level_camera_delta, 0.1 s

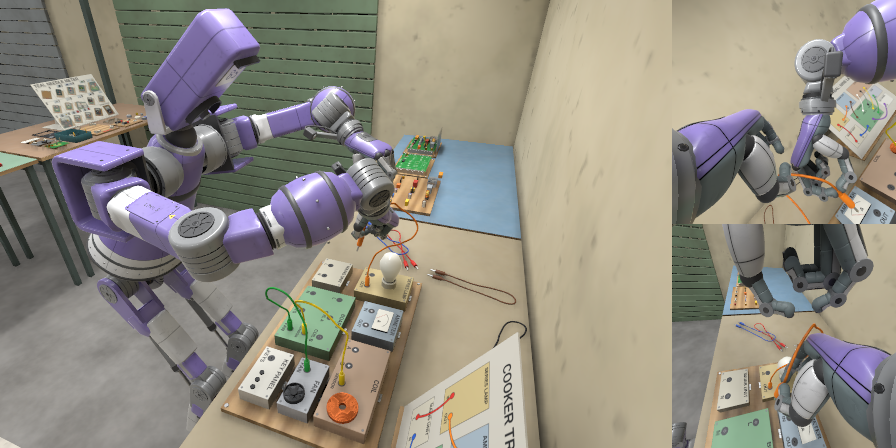R 65 461 731, -35 91 24, 78 14 61, 0, tips 17 36 107, 19 53 109, 6 45 63, -10 43 56. L 97 359 755, 25 92 -30, -66 39 64, 7, tips 18 -31 107, 18 -63 108, 7 -44 70, -10 -41 63. Base. Camera 694, 0 50 86, 100 -1 0

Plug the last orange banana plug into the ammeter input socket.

Rt501505498i501495497m500500500 L500500500500500500506t500504501i499496500m500500504r500501503 B500500500
